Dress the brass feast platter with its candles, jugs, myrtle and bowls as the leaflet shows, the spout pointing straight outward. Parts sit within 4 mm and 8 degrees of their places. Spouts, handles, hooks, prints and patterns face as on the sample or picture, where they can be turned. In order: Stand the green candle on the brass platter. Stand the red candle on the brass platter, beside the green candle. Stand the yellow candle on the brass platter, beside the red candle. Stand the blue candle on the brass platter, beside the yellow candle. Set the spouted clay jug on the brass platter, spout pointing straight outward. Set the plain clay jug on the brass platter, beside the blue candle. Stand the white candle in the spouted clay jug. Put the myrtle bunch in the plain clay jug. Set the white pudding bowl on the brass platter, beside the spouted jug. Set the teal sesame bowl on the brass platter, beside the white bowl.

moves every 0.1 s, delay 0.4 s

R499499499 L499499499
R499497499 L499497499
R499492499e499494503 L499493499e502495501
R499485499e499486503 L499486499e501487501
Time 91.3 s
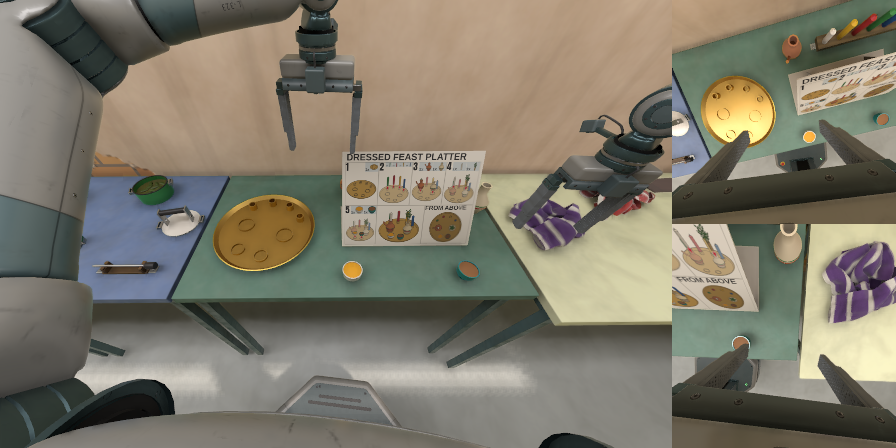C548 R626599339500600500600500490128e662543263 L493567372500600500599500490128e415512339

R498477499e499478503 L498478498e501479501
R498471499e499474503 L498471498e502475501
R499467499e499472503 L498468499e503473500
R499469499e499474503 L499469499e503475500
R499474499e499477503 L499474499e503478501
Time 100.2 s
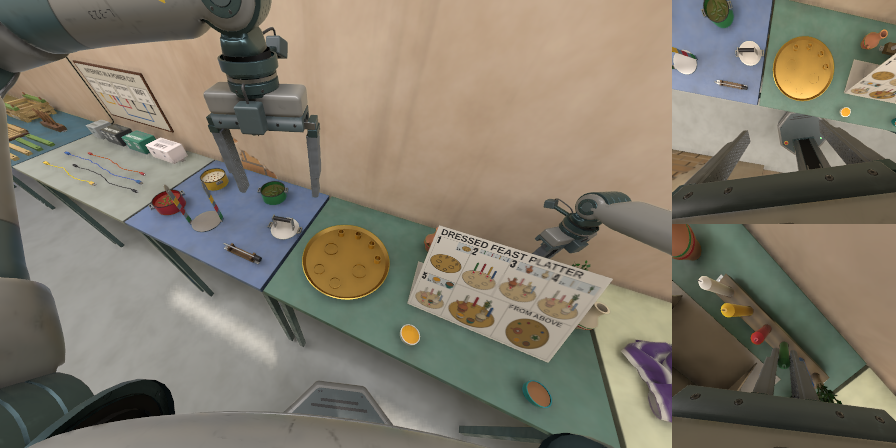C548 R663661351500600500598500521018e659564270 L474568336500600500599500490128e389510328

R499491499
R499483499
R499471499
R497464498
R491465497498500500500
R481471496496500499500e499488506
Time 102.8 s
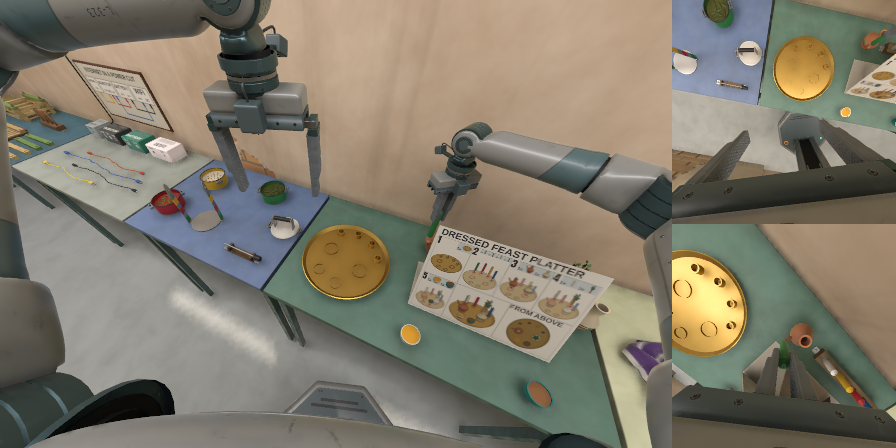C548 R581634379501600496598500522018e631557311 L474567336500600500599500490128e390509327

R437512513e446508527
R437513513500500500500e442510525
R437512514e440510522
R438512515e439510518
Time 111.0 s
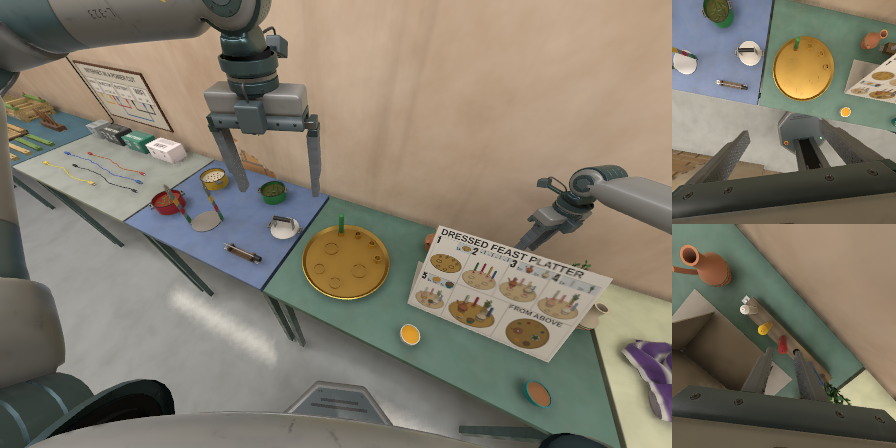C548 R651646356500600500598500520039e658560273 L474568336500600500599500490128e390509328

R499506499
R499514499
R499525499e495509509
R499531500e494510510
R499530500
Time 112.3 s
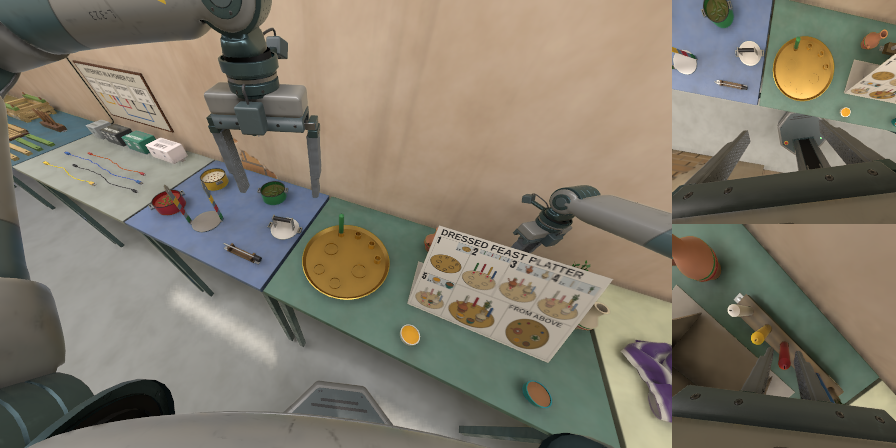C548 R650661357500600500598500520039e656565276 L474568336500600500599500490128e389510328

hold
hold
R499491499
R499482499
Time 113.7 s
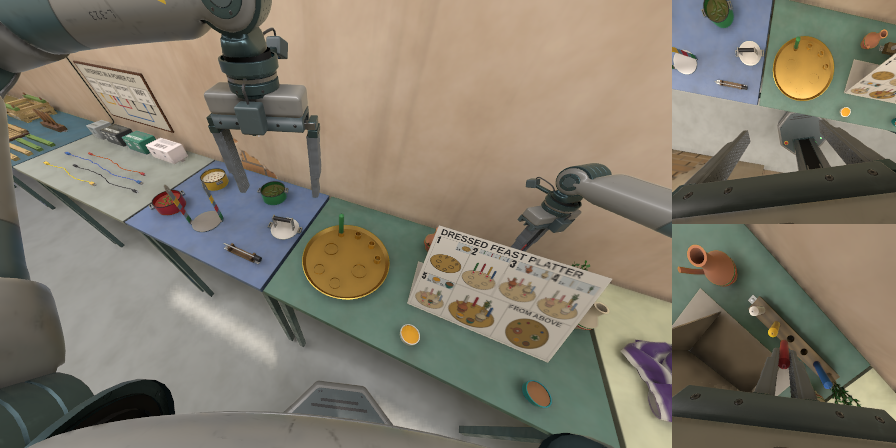C548 R644646356501600493598501520018e656560278 L474568336500600500599500490128e389510328

R441485528501498501500
R442486533504498501500
R443487536506498502500e467496534
R442489537508498502500
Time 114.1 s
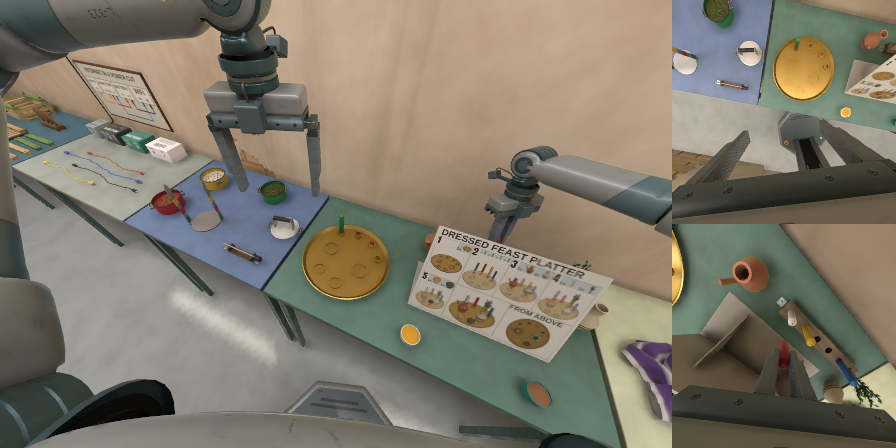C548 R622641357505597477598500518018e646558294 L474568336500600500599500490128e390509327

R442492536508498502500
R440496533508498502500
R439501528506498501500
R438506524505499501500e457506529
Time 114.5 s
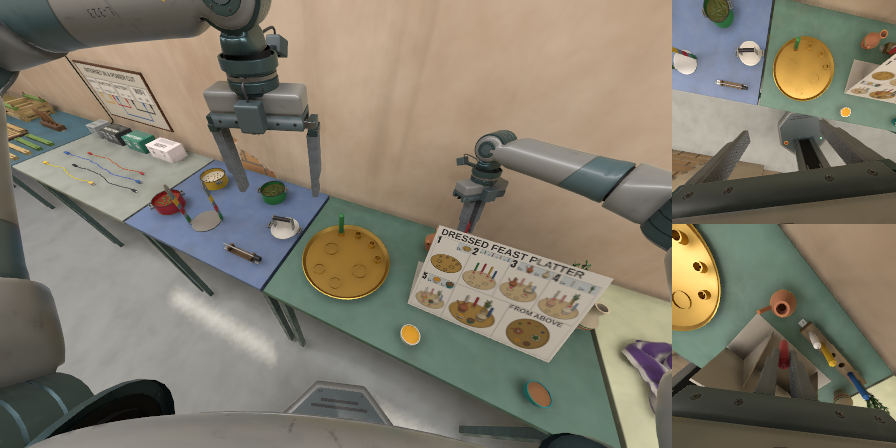C548 R601636369504598479598500521018e635557307 L474567336500600500599500490128e390509328

R436509520504500501500e454506529
R436513516503501501500
R436515514503501501500
R437516513503501501500
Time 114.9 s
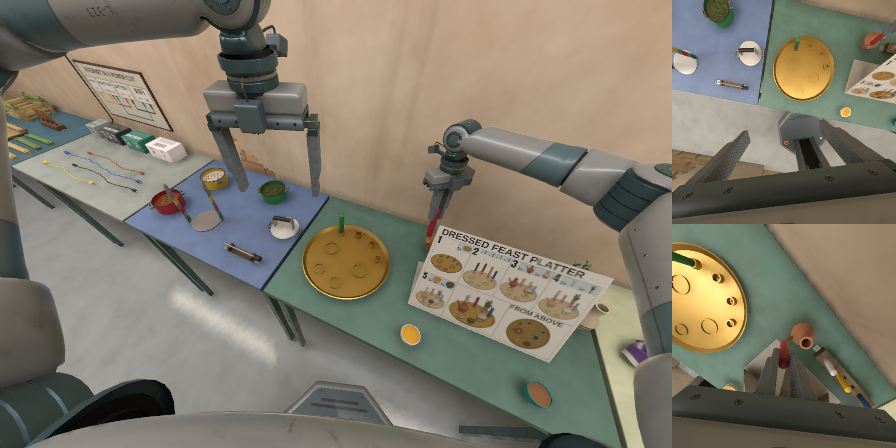C548 R580635381503599488597500523018e623557317 L474567336500600500599500490128e390509327

R437517514504501501500
R437518515505501501500e447513517
R440519515505501501500e447513514
R445520514506501501500e452513510
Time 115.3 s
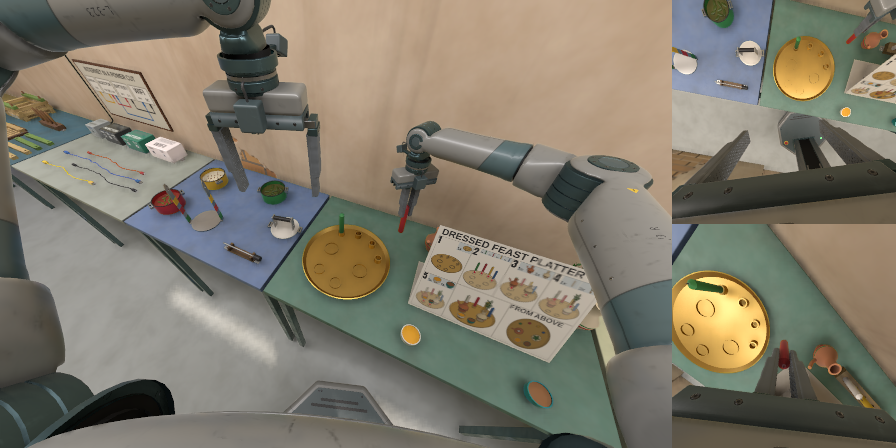C548 R557639388502600491597500523018e607560326 L474567336500600500599500490128e390509327

R460519510e462513506
R475516506504500501500
R489509502502500501500
R497504500
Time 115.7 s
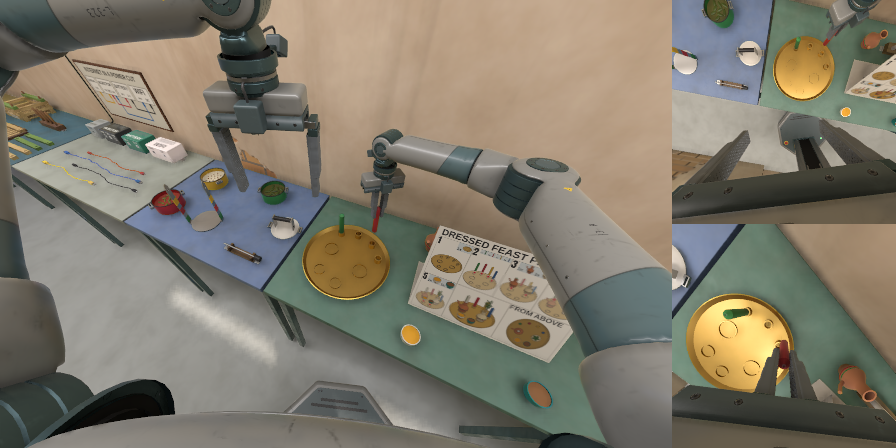C548 R535646394501600496598500522018e589565332 L474568335500600500599500490128e390509327

hold
hold
hold
hold
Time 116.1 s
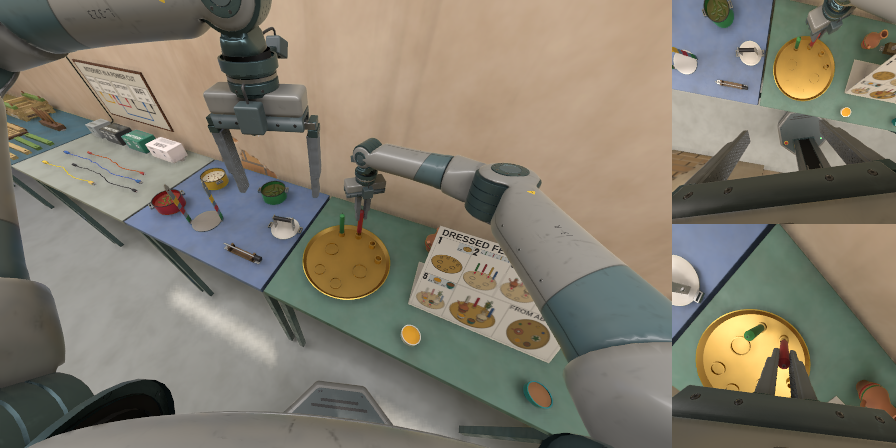C548 R524653397500600500598500521018e580569334 L474568335500600500599500490128e390509327

hold
R502498498
R503498498
hold
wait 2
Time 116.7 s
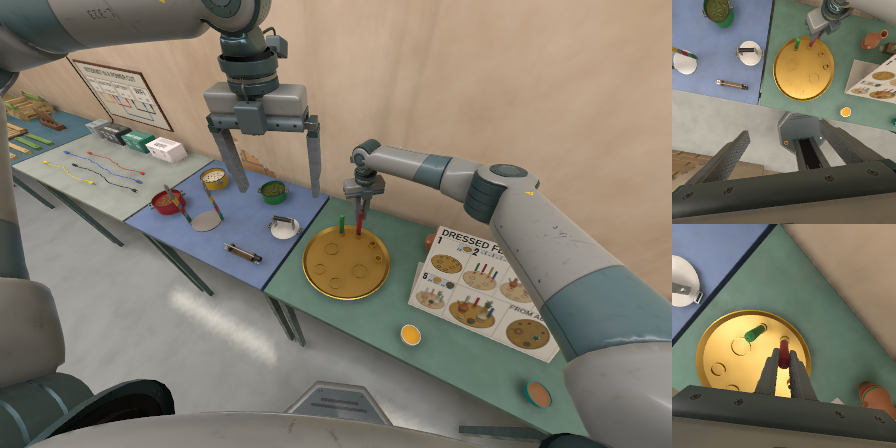C548 R524653397500600500598500521018e579569334 L474568335500600500599500490128e390509327

R500504499
R500510499
R500518498
R501521498
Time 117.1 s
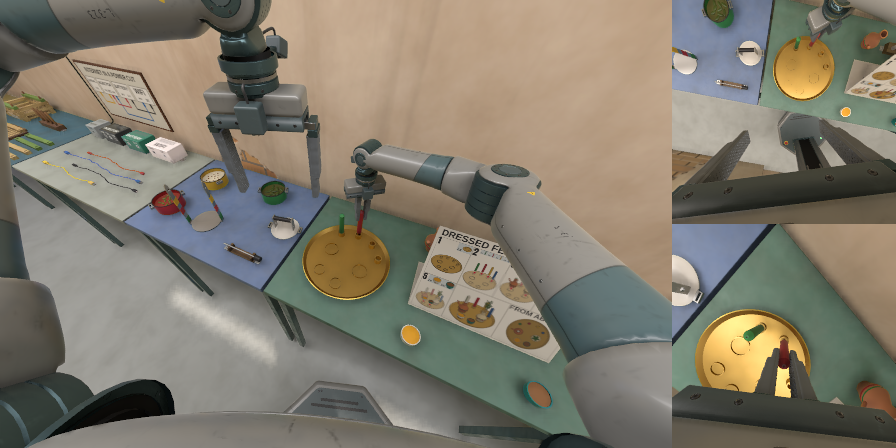C548 R524653397500600500598500521018e580569334 L474568335500600500599500490128e390509327

R501520498
R501517498
R501512498
hold
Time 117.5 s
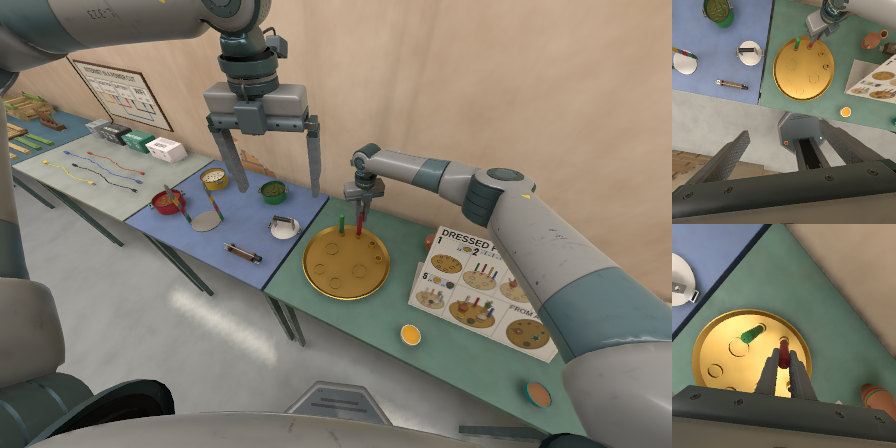C548 R524657397500600500598500521018e579571334 L474568336500600500599500490128e390509327

hold
hold
R501503499
R501501499500500500517
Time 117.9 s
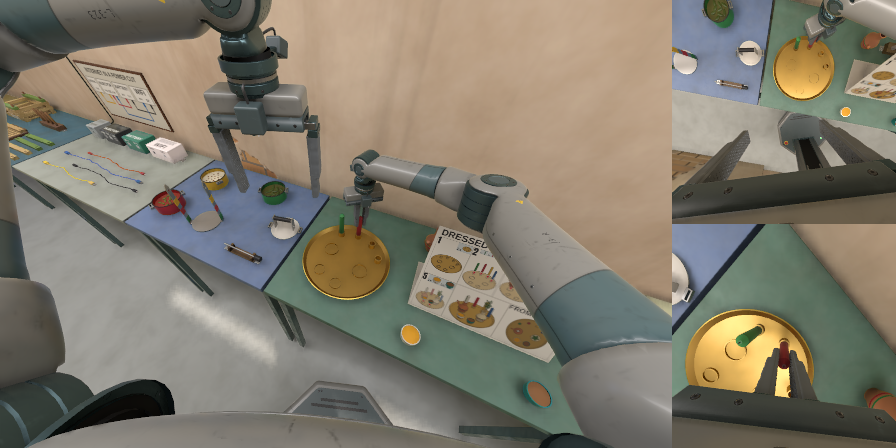C548 R524661397500600500598500521018e578574334 L474568336500600500599500490128e390510328

R501500498
hold
hold
R501496498
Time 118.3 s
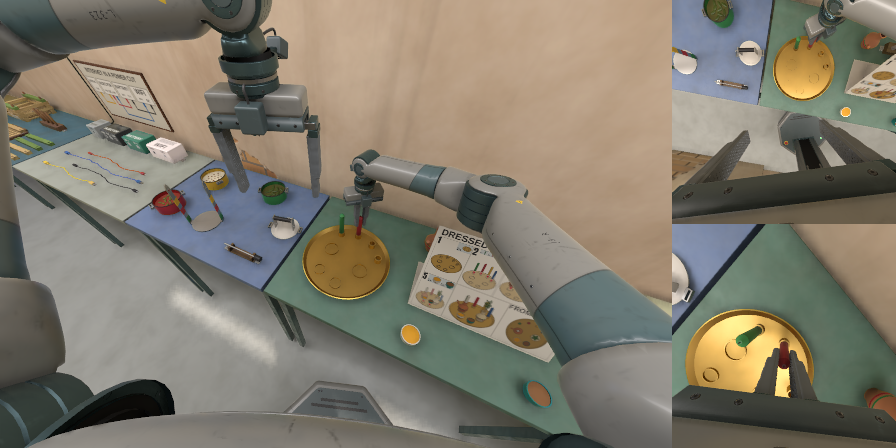C548 R524661397500600500598500521020e578574334 L474568336500600500599500490128e390510328

R501491499
R501484499
R501472499
R502464498e504479504
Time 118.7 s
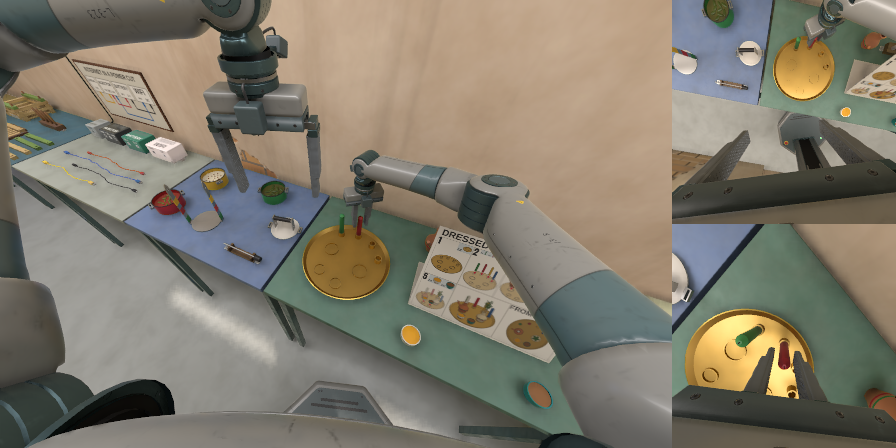C548 R524661397500600500598500521035e578575333 L474568335500600500599500490128e390509327

R507463496
R515469493
R532478488
R546485483499500500504
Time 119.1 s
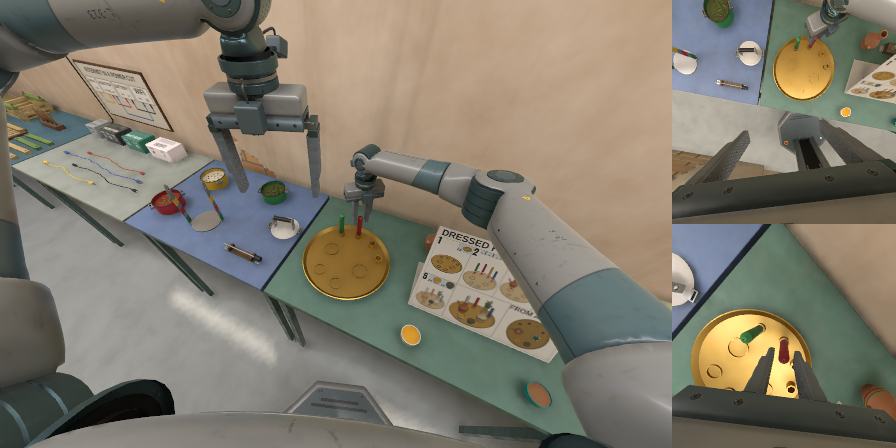C548 R524655397500600500598500521035e579572333 L474568336500600500599500490128e390509327

R557490480e552494484
R561493479e554494480
R562495479e553496477
R561497479e550498475
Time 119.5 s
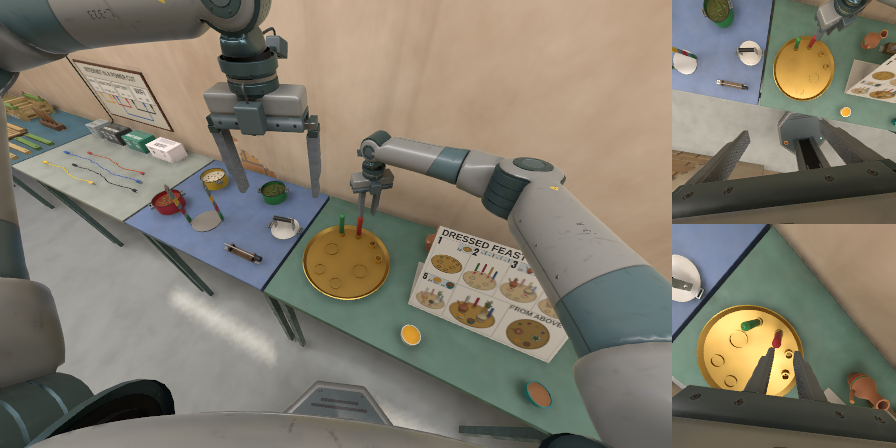C548 R531645394500600500598500521036e587565333 L474568335500600500599500490128e390509327

R561498480e547497474
R562499481e545496472
R562500481500500500500
R562500481
